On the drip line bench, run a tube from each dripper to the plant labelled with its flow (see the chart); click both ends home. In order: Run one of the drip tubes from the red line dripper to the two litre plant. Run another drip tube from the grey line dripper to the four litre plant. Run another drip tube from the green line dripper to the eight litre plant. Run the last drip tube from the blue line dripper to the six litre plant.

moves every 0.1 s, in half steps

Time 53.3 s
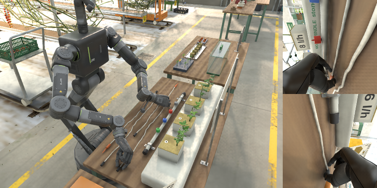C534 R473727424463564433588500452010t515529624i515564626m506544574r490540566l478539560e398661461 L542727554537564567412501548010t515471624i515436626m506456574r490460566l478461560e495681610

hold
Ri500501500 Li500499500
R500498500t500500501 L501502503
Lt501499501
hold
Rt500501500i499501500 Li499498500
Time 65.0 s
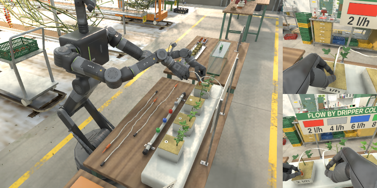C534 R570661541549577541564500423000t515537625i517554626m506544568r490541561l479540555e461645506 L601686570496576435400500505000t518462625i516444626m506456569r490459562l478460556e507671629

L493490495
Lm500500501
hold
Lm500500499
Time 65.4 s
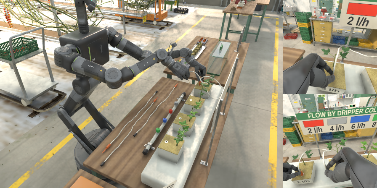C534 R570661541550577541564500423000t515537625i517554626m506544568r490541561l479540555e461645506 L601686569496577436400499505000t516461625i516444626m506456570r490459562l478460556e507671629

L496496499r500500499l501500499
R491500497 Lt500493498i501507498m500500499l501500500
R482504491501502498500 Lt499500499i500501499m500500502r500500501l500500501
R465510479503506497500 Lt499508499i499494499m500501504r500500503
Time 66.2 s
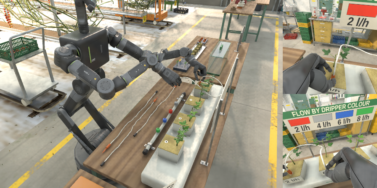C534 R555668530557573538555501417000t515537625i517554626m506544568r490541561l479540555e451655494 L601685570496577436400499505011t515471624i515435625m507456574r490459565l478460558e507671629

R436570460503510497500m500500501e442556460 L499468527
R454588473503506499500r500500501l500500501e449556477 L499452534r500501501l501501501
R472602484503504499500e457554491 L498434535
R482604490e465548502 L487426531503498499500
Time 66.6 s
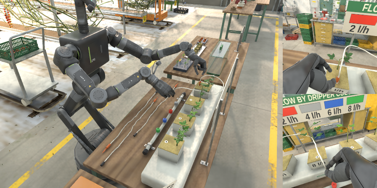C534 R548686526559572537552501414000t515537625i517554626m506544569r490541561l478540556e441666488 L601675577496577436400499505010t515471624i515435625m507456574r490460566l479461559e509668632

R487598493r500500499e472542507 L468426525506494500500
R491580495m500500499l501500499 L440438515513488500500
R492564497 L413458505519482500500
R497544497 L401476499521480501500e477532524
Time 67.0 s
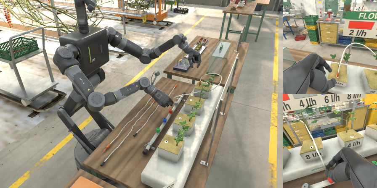C534 R546702525559572537552501414000t515537625i517554626m506544568r490541561l479540555e436673489 L589665580502582443400499496010t515471624i515435625m507456574r490460566l479461559e508670637

R498526499 L402490495521480501500
R498514499 L417496494517484500500
L439500493513488500500
L463500495508494501500
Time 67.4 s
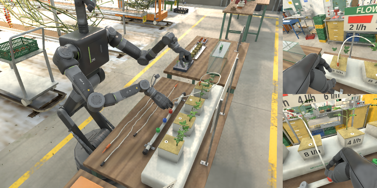C534 R546705525559572537552501414000t515537625i517554626m506544568r490541560l479540555e435675491 L575664579508588452401501485010t515471624i515435625m507456574r490460566l479461559e504675639

L482500498
hold
hold
L498496499
R498498499
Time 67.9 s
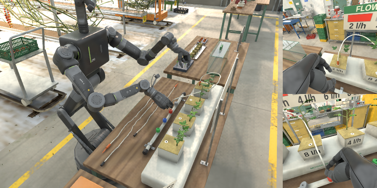C534 R546705525559572537551501414000t515537625i517554626m506544568r490541560l479540555e436675491 L574664580507588454401500485010t515471624i515435625m507456574r490460566l479461559e504675639

R496502499
R494506498
R494512498
R496514499
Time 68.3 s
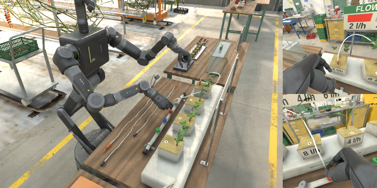C534 R546707525559572537551501414000t515537625i517554626m506544568r490541560l479540555e435675491 L574664580507588454401500485010t515471624i515435625m507456574r490460566l479461559e504675639

R496512499
R498508499
R498504499
hold
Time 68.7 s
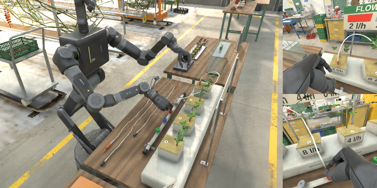C534 R546708525559572537552501414000t515537625i517554626m506544568r490541560l479540555e435676491 L574664580507588454401500485010t515471624i515435625m507456574r490460566l479461559e504675639

hold
R495506496
R493510495m500500501r500500501l500500501
R493516495
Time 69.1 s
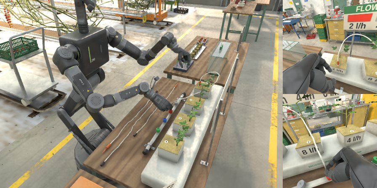C534 R546709524560571537552501414000t516537625i517554626m506544568r490541561l479540555e434677491 L574664580507588454401500485010t515471624i515435625m507456574r490460566l479461559e504675639

R492524497
R492530497m500500501r500500501e496506501
R492536497
R492534497
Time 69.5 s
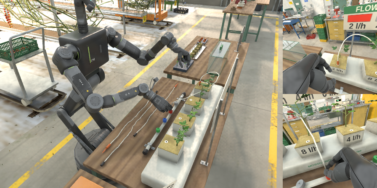C534 R545710524561570537552500414000t518537625i517554626m506544570r490541562l479540556e434677491 L573664580507588454401500485010t515471624i515435625m507456574r490460566l479461559e504675639

R492534497
hold
hold
hold
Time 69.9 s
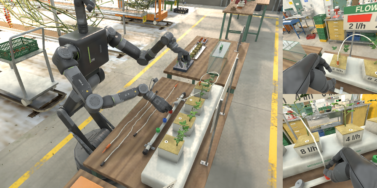C534 R545710523561570537552500414000t520537625i517555626m506544570r490541562l479540556e433677491 L573664579508588454401501485010t515471624i515435625m507456574r490460566l479461559e504675639

hold
R496534501
R495538502
hold
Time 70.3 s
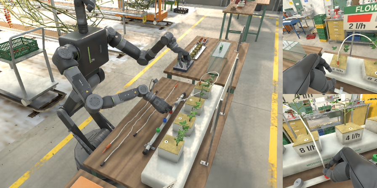C534 R545712524561570537552501414000t524538624i517555626m506544570r490541562l479540556e433678491 L573664579508588454401501485010t515471624i515435625m507456574r490460566l479461559e504675639

hold
R500526500
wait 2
R502518501
R502510501
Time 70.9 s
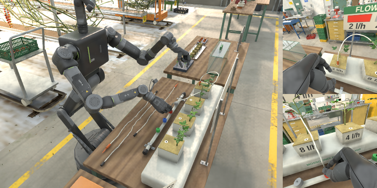C534 R544712524560571537552501414000t524538624i517555626m506544570r490541562l479540556e433678491 L573664580508588454401501485010t515471624i515435625m507456574r490460566l479461559e504675639

R504502501
R504496501
R503490503
R503486503
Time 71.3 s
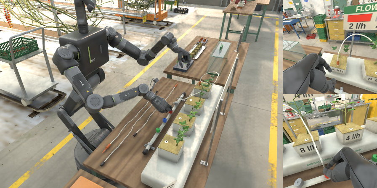C534 R545711524559572537551501414000t521538625i516554626m506544570r490541562l479540556e433677491 L574664579507588454401500485010t515471624i515435625m507456574r490460566l479461559e504675639

R501488503
hold
R499496502
hold
hold
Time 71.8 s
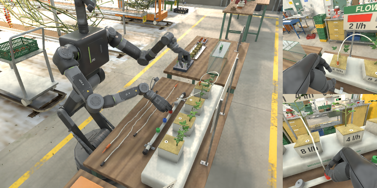C534 R545710524559572537551501414000t515541624i517551625m506544570r490541562l479540556e434677491 L574664579507588454401500485010t515471624i515435625m507456574r490460566l479461559e504675639

Rt500504499i500495498m500500501l500499501 L495500507504502499500
Rt500497500i499502500m500500502r500500502 L492504516509506499500
Rt500490500i498510500m500500504r500499503l500500502 L487510529516510497500
R498498499t500488501i498513500m500500504r500499503l500500502 L485516543522514497500
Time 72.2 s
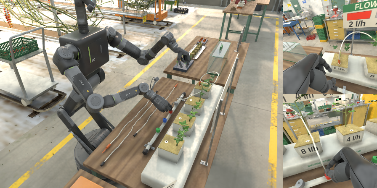C534 R545710524559572537552501414000t515539624i516553625m506544572r490541564l478539557e434677491 L573666582507591458401502488010t515471624i515435625m507456574r490460566l479461559e504675642

R492494497t500489501i498512500r500500502 L482520557529518496500
R486488493t500495500i499507500 L479524565534520495500
R479476488497500501500r500500501l501500501e491488478 L477526564534522493500
R474462482i500501500 L476530562536522494500
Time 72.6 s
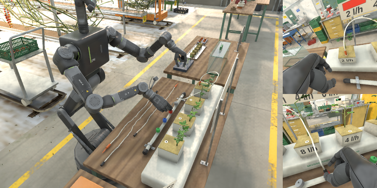C534 R543708523559572536551501414010t515529624i515565625m506544574r490540566l478539559e433676489 L569671595506597478400507502010t515471624i515435625m507456574r490460566l479461559e501675653

R476438485494496504500 L479538552536522494500
R478420486493496508500 L483548543536522496500
R482398490490494511500e520444469 L487560529536524496500
R484386490487494512500e527432471 L491568520536524494500
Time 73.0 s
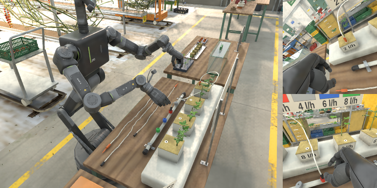C534 R539693520555576534553499415010t515529624i515565625m506544574r490540566l479539559e433669483 L566681605508600501402508519010t515471624i515435625m507456574r490460566l479461559e497674664

R484380492485492514500e532426475 L492576512536522494500
R481386489485492514500e528430480 L492578510534522493500
R472406484483490517500e518436479 L490578509534522493500
R461428473481490519500e506444477 L492576510534522493500
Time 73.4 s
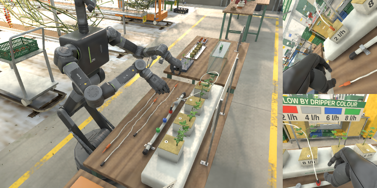C534 R535672518545585528558496419010t515529624i515565625m506544574r490540566l479539559e438655478 L565696609514596523407505536010t515471624i515435625m507456574r490460566l479461559e494676668

R446460462477488522500e488454468 L491566507532518494500
R433486451474486525500 L492554506525516496500
R424506445474486527500 L494536504516510497500
R418516443472486526500 L497524503510506497500
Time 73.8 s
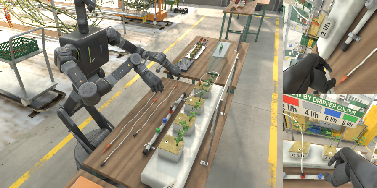C534 R523668509529594516566492425010t515529624i515565625m506544574r490540566l479539559e433648471 L565708611520590538412500547010t515471624i515435625m507456574r490460566l479461559e492677669

R416522443471486528500 L497510501505502498500
R419526441471484528500 L496502499503502499500
R426536446471486528500e452482468
R435550456471486528500
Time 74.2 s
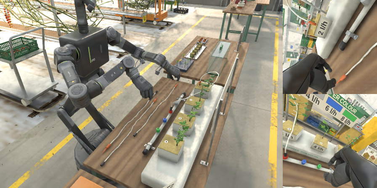C534 R506674497510599498575491434010t515529624i515565625m506544574r490540566l479539559e423645464 L564709611522589540412500548010t515471624i515435625m507456574r490460566l479461559e491678669

R448566467471486528500
R460582475473484529500
R469594479471486528500
R474600482471486528500
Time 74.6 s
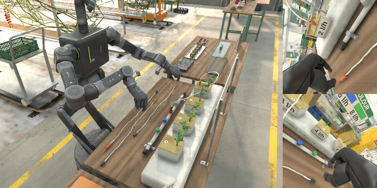C534 R497690490492597479582494443010t515529624i515565625m506544574r490540566l479539559e420648463 L564709611522589540412500548010t515471624i515435625m507456574r490460566l479461559e491678669

R477594488474486525500e511522512
R481584489477488522500
R486560493482492515500
R489542496488494511500
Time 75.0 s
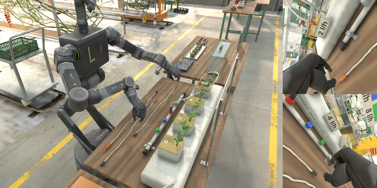C534 R493706487480591463587499451010t515529624i515565625m506544574r490540566l479539559e422652465 L564709611522589540412500548010t515471624i515435625m507456574r490460566l479461559e491678669

R492520497
R494508498
R498498499500500500500
hold
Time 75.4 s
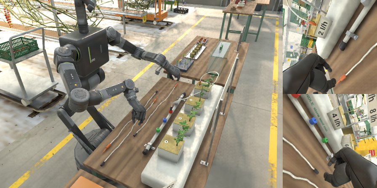C534 R492709487478589460588500452010t515529624i515565625m506544574r490540566l479539559e422653466 L564709611522589540412500548010t515471624i515435625m507456574r490460566l479461559e491678669

hold
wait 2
R499498502 L500498500
hold
hold
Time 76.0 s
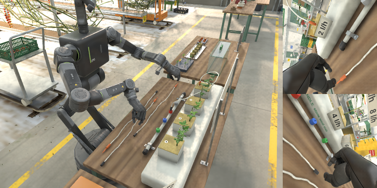C534 R493709487478589460588500452010t515529624i515565625m506544574r490540566l479539559e422653466 L565709611522589540412500548010t515471624i515435625m507456574r490460566l479461559e491678669

R498498499
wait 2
R498508499492500504500t500502500i500497500 L497508501508500496500t500499500i500502500
R497520497485500507500t501509498i501491497m500500498r500500498l500500499 L497520501516502491500t501490498i502510498m500500498r500499498l500500499
R497538497474500514500t500503499i500496499m500500499r500500499l500499500 L498534499524502485500t500497500i500503500m499500500r500499500l501500500
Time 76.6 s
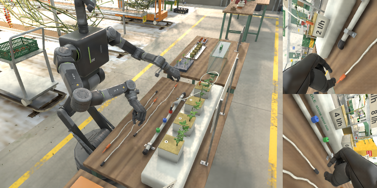C534 R493711486475585454588500452003t515533623i516559624m506544574r490540565l479539559e424654467 L565712611525585546412500548003t515467623i516441624m507456573r490460565l479461559e491678668

R497548497468500518500t500498501i500503501m499500500r500500501 L498544499532504482500t500501501i500498501m500500501l500500501
R497554497463500521500i499506502m500500501r500500501l500500501 L498550499535504479500i499494501r500500501l500500501
R498552495465502520500 L497550501535504480500
R497546497474502514500t500499500e535520540 L497544501527502484500
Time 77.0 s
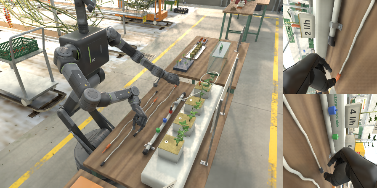C534 R492721485464568437587500451010t515529625i515564626m506544574r490540566l479539560e432660475 L565721612536569563414500550009t515470625i515436625m507456574r490459566l479461560e490683664

R497538497485500507500 L496538501517502489500t500501500
R499528497492500504500 L496528501
R498522499 L497522501503500499500
R498512499 L498510499
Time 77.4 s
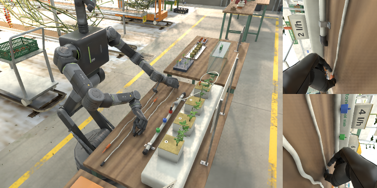C534 R492727484462564433587500451009t515529624i515564626m506544574r490540566l479539560e435662480 L565727612539564566414500551009t515471624i515436625m507456575r490459566l479461560e488685661

L498504499
L498500499
hold
Rt500503500i500497500 Lt501497500i500501501
Rt501505500i501495500 Lt501494500i501503500
Ri501494500 Li501504500
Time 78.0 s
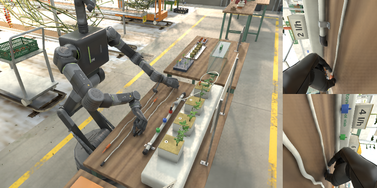C534 R492727484462564433587500451007t515531624i515563626m507544574r490540566l479539560e435663480 L565727612539564566414500551007t515469625i515437626m507456574r490459566l479461560e488685661

Rt500504500i501493499 Lt501495500i501506500
Rt500504500i501493499 Lt500495500
Rt500504500i501493499 Lt500495500i501506500
Rt500504500 Lt500495500i501508500
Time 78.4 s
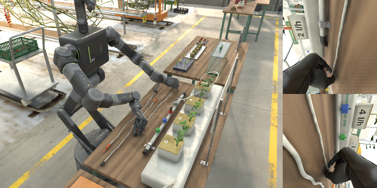C534 R492727484463564433587500451001t515535624i516559626m506544574r490540566l479539560e435663480 L566727612539564566414500551001t515463625i515439626m507456574r490459566l479461560e488685661

Rt500504499i501494498 Lt500495498i501508497
Rt501507498i502491497m500500498r500500498l500500499 Lt501493497i502511496m500500498r500500498l500500498
Rt501508497i502490497m500500497l500500498 Lt501489497i502514496m500500497r500500497
Rr500500497 Li502512497l500500498
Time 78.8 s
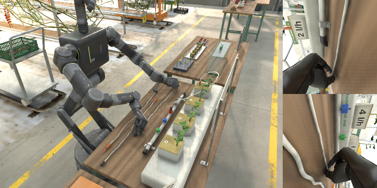C534 R492727484463564433587500451000t515537624i516558626m507544573r490540565l478539559e435663480 L566727612539564566414501551000t515462624i516442626m507456573r490459565l479461558e488685661

Rr500501498l501500498 Li502512497m500500498r500500498l500499498
Rm500500499
Lm500500499
R497498501 L497500501
R497494503 L496494501
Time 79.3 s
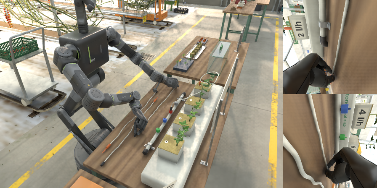C534 R492727484463564433587500451000t515538624i516557626m507544571r490541563l479539557e435663480 L565727612539564566414500551000t515461625i516443627m507456571r490459563l478460557e488685661

R499484504 L496484499
R499470502501500498500m500500499r500500499 L495468496
R499452502504502495500l500501499 L492450487493498502500m500500499r500500499e514488503
R498434499508504490500m500500498r500500498l500501498 L487434478488496504500m500500498r500499498l501500499
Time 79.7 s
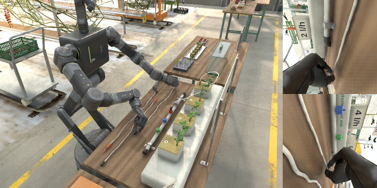C534 R492722485463565434587500451000t515537624i517556626m507544570r490541562l479540557e435661478 L565722611538566565414500550000t515461625i516444626m507456570r490459563l478460557e489684661

R498418495514506484500m500500498 L483420471479494505500
R494408492521508478500e471456456 L479408463472494507500m500500498l500500499
R492402487524512475500 L476400455467492509500l500500499
R491400484526512473500 L476398449464490511500
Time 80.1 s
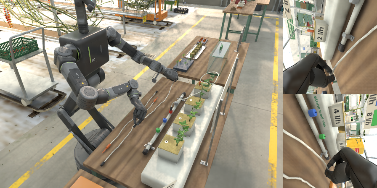C534 R492706484470578445584494446000t515537624i517556626m507544568r490541561l479540555e430653470 L561706604532578554411505546000t515461625i516444626m507456568r490459561l479460555e492682660

R493404483526512473500 L475402440464490513500
R496408482525512473500 L475408432464492511500
R500418481524512475500r499501499e464468470 L474416423466492511500
R505424479524510475500e466468475 L475424415469492510500
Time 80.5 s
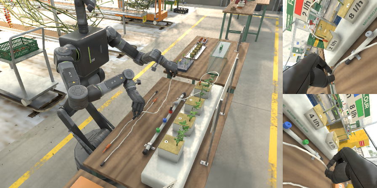C534 R492688481481590461578489438000t515538624i517555626m507544568r490541561l479540555e422647463 L556688590523591535408508539000t515461625i516444626m507456568r490459561l479460555e497681648

R508430477523510476500 L475430408469492510500
R508432477521510476500 L477432405469492508500
R507434479521510476500 L477434405469492508500e520478407
R509432480521510476500 L477432405469492510500
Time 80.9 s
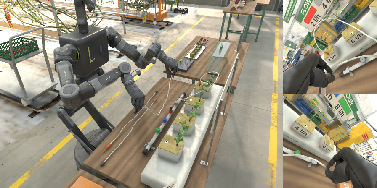C534 R495675477495597477571487431000t515540623i517552625m507544568r490541560l479540555e416643460 L551675571515597516406510532000t515461625i516444626m507456568r490459561l479460555e501679629

R509434480523510476500 L478434405469492510500
R510436478521510476500t500505499i500495498m500500499l500500499 L478438405469492510500e515458427
R512448477521510476500t499498501i499501501m500500506r500499506l500499505 L484448407469492508500e525450454
R512468485514506484500t500501501i500499501 L492468438479494505500r499500499e521462478
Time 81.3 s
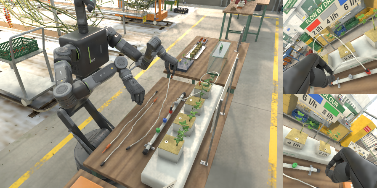C534 R498663473510599492564487424000t515540623i517552625m507544569r490541561l478540555e411640457 L547663550508600496404509525000t515461625i516444626m507456568r490459561l479460555e505671615

R506488496t500502501 L498488476
hold
Rt501503499i501495498
Rt502515494i503483493m500500498r500500498l501500498 L499498504
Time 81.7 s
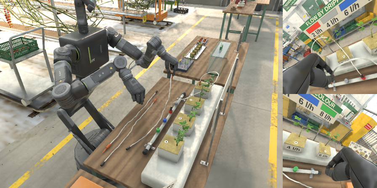C534 R499662473513599494563488423000t515540625i517552626m507544574r490540566l478539560e410640457 L547662547507599492403509524000t515461625i516444626m507456568r490459560l478460555e506669614

Rt501512496i502487495m500500497r500500497
Rt500504499i500495499m500500497l501500497
Rt501504499m500500497r500500497l501500497
Rt501503499i501496499m500500497r500500497
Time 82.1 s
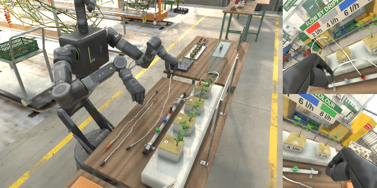C534 R498662472513599494563487423000t514540624i517551626m507544570r490540562l479539556e410640457 L547662547507599492403509524000t515461625i516444626m507456568r490459560l478460555e506669614

Rt501504498m500500497l500501498
Rr500501498
Rt501504498r500501499
hold
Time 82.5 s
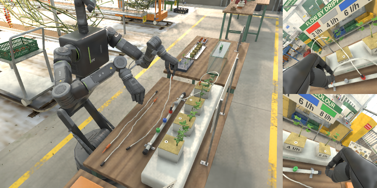C534 R498662472513599494563487423000t515539624i517551625m507544568r490541560l479540555e410640457 L547662547507599492403509524000t515461625i516444626m507456568r490459560l478460555e506669614

hold
R493504495499500502500t500501500i500501500m500500501r500500501l500500501
R485514488495498507500t500494500i499509501m500499504r500500502l501499502
R473530475493498513500t500489500i498515500m500500506l500499504
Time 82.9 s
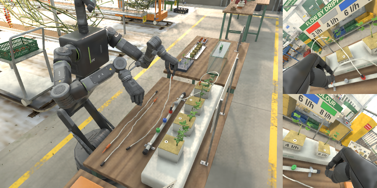C534 R497664471510599493564488424000t515537624i517552626m507543570r490541562l479540556e409640457 L547662547507599492403509524000t515461625i516444626m507456568r490459560l478460555e506669614

R463544466490496518500t500490500i498516501r500500502l500499504
R459564460485496524500t500493500i499510499r500500502
R461580461482494527500i499505499r500500502
R468598470483494530500r500500502 L499498502
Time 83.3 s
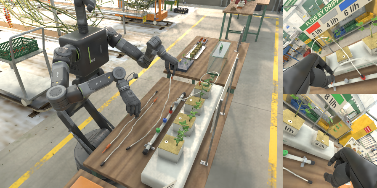C534 R489678462494598483568492427012t515528624i515565626m507544574r490541564l478539559e403643456 L547662547507599492403509524000t515461625i516444626m507456568r490459560l478460555e506669614

R480606480483494530500r500500502e504524506
R488610492483494530500
R493610495482494527500r500499501
R494594498485494524500t500501500
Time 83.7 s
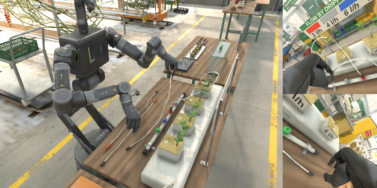C534 R486700459476593472572498431012t515528624i515566625m507544574r490540566l478539560e406649458 L547662547507599492403509524000t515461625i516444626m507456568r490459560l478460555e506669614

R494574498487496519500
R496546499492498512500
R497526501496498505500
hold
